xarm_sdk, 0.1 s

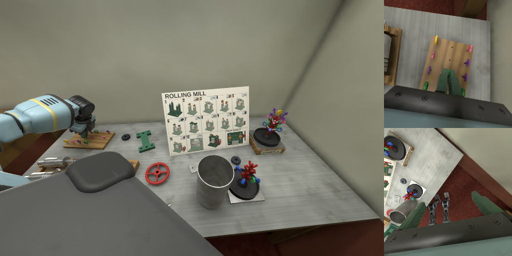R 535 -257 384, 0 0 -100, 0 -100 0, 110. L 230 806 42, -24 38 -89, 84 54 0, 6. Base. Head 36 41. Camera 172 50 522, 61 44 -66, 59 -81 0
right.set_servo_cartesian([535.2, -257.2, 384.1, -180.0, -0.1, 0.1])
right.set_gripper_position(850)
left.set_servo_cartesian([229.9, 806.0, 41.9, 179.8, -27.0, 122.6])
left.set_gripper_position(43)
base.move(0.0, 0.0, 0.0)
head.move(36.1, 41.1)

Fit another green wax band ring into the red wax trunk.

left.set_servo_cartesian([229.9, 806.0, 57.9, 179.8, -27.0, 122.5])
left.set_gripper_position(0)
base.move(-0.1, 0.0, 0.0)
